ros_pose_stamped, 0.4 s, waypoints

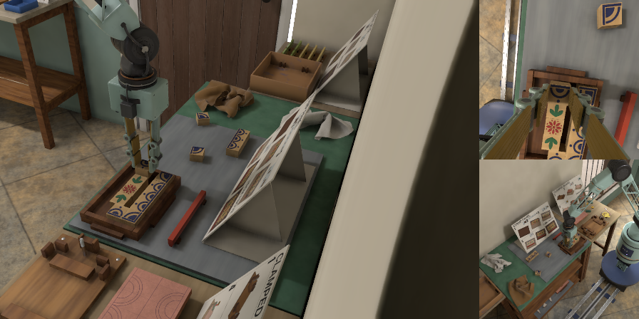R 578 -384 914, 0 0 -100, 1 -100 0, 38. Base. Camera -201 -897 1645, 75 24 -61, 35 -93 7
pose: {position: {x: 0.5780, y: -0.3843, z: 0.9139}, orientation: {x: 1.000, y: 0.005, z: -0.002, w: 0.002}}
gripper: {position: 0.0383}
base: {forward: 0.0000, left: 0.0000, turn_left: 0.000}

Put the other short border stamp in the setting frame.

pose: {position: {x: 0.5755, y: -0.3847, z: 0.9017}, orientation: {x: 1.000, y: 0.001, z: 0.001, w: -0.001}}
gripper: {position: 0.0276}
base: {forward: 0.0001, left: 0.0000, turn_left: 0.000}
